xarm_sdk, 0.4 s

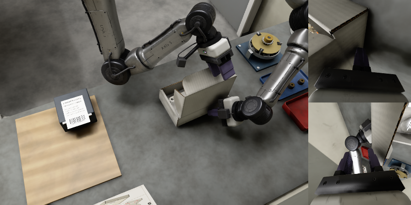R 371 27 257, 61 24 -76, -78 1 -62, 43. L 392 34 43, -59 -38 -71, 80 -15 -58, 0. Base. Camera 715 -378 866, -46 24 -85, 43 90 2
right.set_servo_cartesian([371.1, 26.7, 257.3, -140.6, 11.1, -81.6])
right.set_gripper_position(393)
left.set_servo_cartesian([392.1, 33.8, 42.6, -140.5, 23.2, 97.5])
left.set_gripper_position(0)
base.move(0.0, 0.0, 0.0)

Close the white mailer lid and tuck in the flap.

right.set_servo_cartesian([350.4, 25.9, 242.4, -143.0, 12.1, -80.4])
left.set_servo_cartesian([392.0, 33.9, 42.6, -140.5, 23.1, 97.5])
left.set_gripper_position(5)
base.move(-0.1, 0.0, 0.0)
